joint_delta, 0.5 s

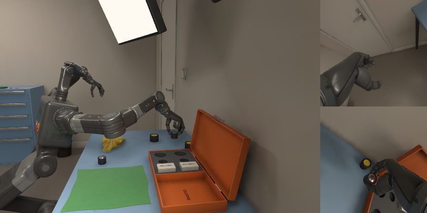R joints 124 71 -93 92 70 -78 47, 591 -464 894, 0 0 -100, 90 -43 0, 33, tips 15 22 124, 24 70 125, 6 69 125, -11 42 56, -22 41 51. L joints 144 81 -83 115 94 -98 35, 430 374 1014, 0 0 -100, -100 0 0, 57, tips 15 -11 124, 21 -83 126, 4 -83 125, -12 -84 122, -27 -85 109. Torso joints 116. Base. Camera -111 -1374 1267, 54 82 -19, 83 -55 0

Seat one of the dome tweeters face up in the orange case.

R489612540430539528312485t501517496i499490498m500492498r500500500l501499501 L500499500500499500500501t500500500i500500500m500499500r500500500 B500500500
